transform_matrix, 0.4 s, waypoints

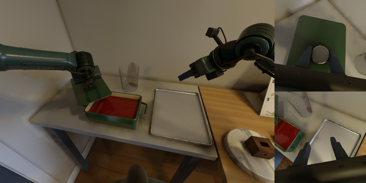R 509 -192 1019, 56 32 -77, 50 -86 0, 53. L 616 246 912, 55 30 -78, 47 -88 0, 42. Base. Head 0 40. Camera 116 1 1268, 77 0 -64, 0 -100 0
right matrix: 0.660 0.505 0.557 0.509 0.388 -0.863 0.323 -0.192 0.644 0.003 -0.765 1.019; gripper: 0.053
left matrix: 0.687 0.473 0.551 0.616 0.366 -0.881 0.300 0.246 0.628 -0.005 -0.779 0.912; gripper: 0.042
base: 0.000 0.000 0.000
head: -0.001 0.697

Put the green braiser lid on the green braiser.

right matrix: 0.659 0.506 0.557 0.508 0.388 -0.863 0.325 -0.192 0.645 0.002 -0.764 1.019
left matrix: 0.466 0.800 0.378 0.568 0.618 -0.600 0.508 0.175 0.633 -0.003 -0.774 0.917; gripper: 0.032
